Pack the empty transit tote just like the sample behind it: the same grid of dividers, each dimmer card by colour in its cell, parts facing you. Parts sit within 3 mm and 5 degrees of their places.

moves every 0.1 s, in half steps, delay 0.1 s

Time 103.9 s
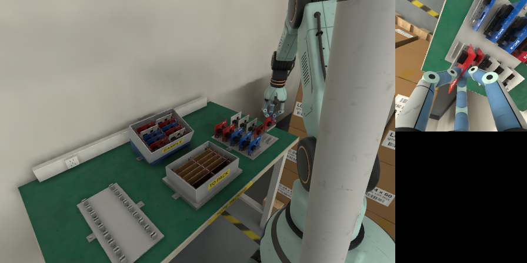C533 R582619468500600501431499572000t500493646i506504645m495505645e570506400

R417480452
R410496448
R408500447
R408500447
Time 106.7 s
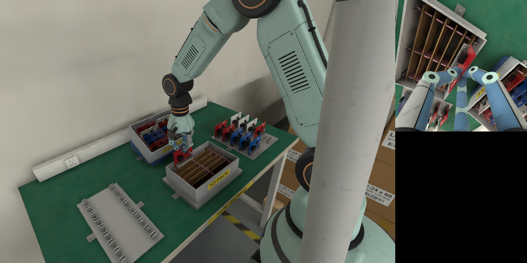C533 R486623410501600498431502572000t500493646i506504645m495505645e533498371

R501532498
R500528500
R501532498501500503500
R501536498504500505500
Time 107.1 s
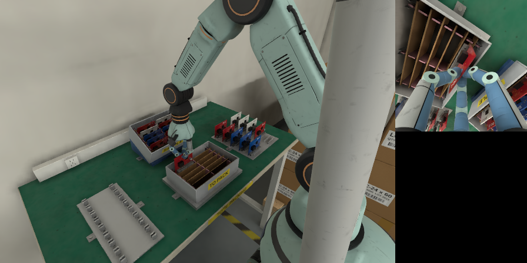C533 R486630409501600498431502572000t500493646i506504645m495505645e530501374

R501536498504500505500
R502534497503500504500
R501524498
R500512500
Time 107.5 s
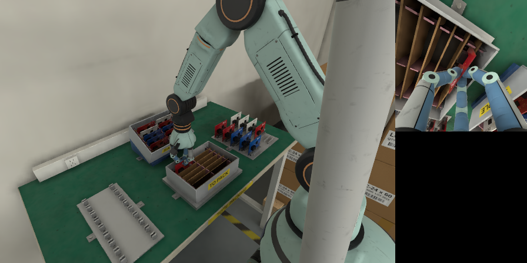C533 R487638409498600501431498572000t500493646i506504645m495505645e527504376

R500506500
R500506500t500519488i478487483m522486482
R500506500t500507497i492495495m508495495
Rt500499500i501500500m499500500
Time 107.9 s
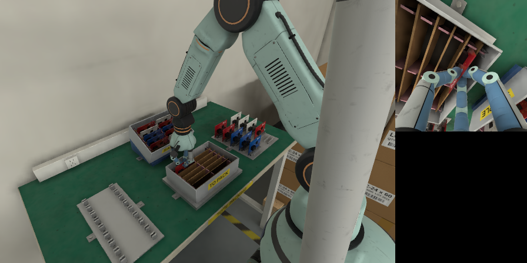C533 R487639409498600501431498572000t500492646i506505645m495505646e526505377

R501500498t500497500i503501500m498501500
R502502497t500495499i504502499m496502499
R502502497t500492499i506503500m493503500
Rt500493500i506502501m493503501
